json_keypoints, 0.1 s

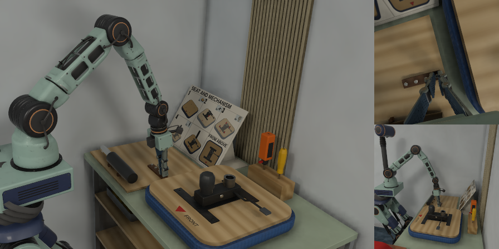R 541 19 756, 15 -2 -99, -14 -99 0, 10. Base. Camera -390 -1142 1563, 62 69 -37, 76 -65 6
{"arm": {"points": [523.0, 21.2, 874.4, 543.2, 33.8, 755.9, 539.1, 4.2, 755.8]}, "base": [0.0, 0.0, 0.000]}

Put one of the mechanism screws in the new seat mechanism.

{"arm": {"points": [523.0, 21.2, 885.4, 542.5, 29.2, 766.8, 539.8, 8.9, 766.8]}, "base": [-0.2, 0.1, 0.000]}
